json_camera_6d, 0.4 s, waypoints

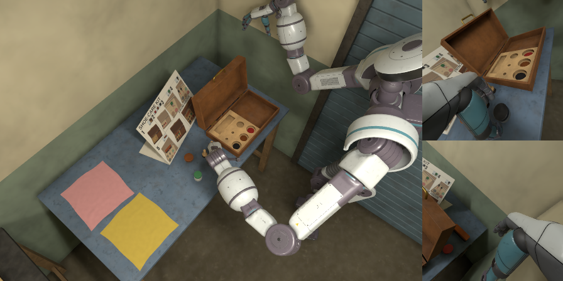R 253 -613 1852, 0 52 85, -93 -32 20, 119, tips 21 -14 152, 30 130 154, 6 130 155. L 26 98 1736, 0 52 86, 19 84 -51, 60, tips 22 -18 153, 30 -98 154, 6 -98 154. Base. Camera 1608, 0 -52 -85
{"right": {"position": [0.253, -0.613, 1.852], "rotation": [-0.375, 0.793, -0.481, -0.927, -0.319, 0.198], "gripper": 0.119, "thumb": [0.021, -0.014, 0.152], "index": [0.030, 0.130, 0.154], "middle": [0.006, 0.130, 0.155]}, "left": {"position": [0.026, 0.098, 1.736], "rotation": [0.981, -0.165, 0.098, 0.192, 0.840, -0.508], "gripper": 0.060, "thumb": [0.022, -0.018, 0.153], "index": [0.030, -0.098, 0.154], "middle": [0.006, -0.098, 0.154]}, "base": [0.000, 0.000, 0.000]}

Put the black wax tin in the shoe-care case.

{"right": {"position": [0.253, -0.613, 1.852], "rotation": [-0.375, 0.792, -0.481, -0.927, -0.319, 0.198], "gripper": 0.119, "thumb": [0.021, -0.014, 0.152], "index": [0.030, 0.130, 0.154], "middle": [0.006, 0.130, 0.155]}, "left": {"position": [0.034, 0.104, 1.767], "rotation": [0.983, -0.157, 0.093, 0.183, 0.841, -0.509], "gripper": 0.060, "thumb": [0.022, -0.018, 0.153], "index": [0.030, -0.098, 0.154], "middle": [0.006, -0.098, 0.154]}, "base": [0.000, 0.000, 0.000]}
